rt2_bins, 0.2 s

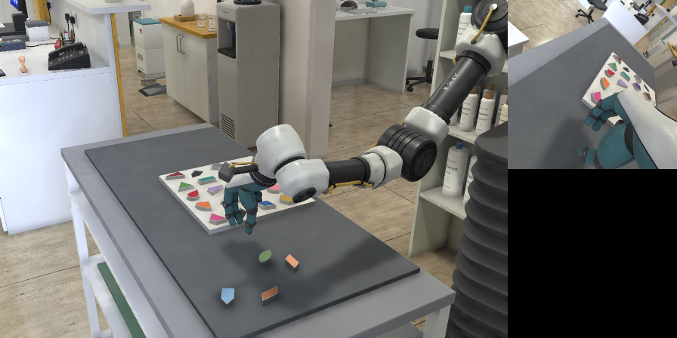R 534 -414 880, 0 0 -100, -15 -99 0, 29, tips 15 25 124, 24 69 125, 7 68 126, -10 40 66, -22 39 60. Base. Camera 1160 301 1426, -62 -67 -41, -74 68 0

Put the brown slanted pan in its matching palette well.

0 147 168 127 128 128 132 179 128 128 128 128 128 128 128 128 128 128 128 128 128 128 128 128 128 128
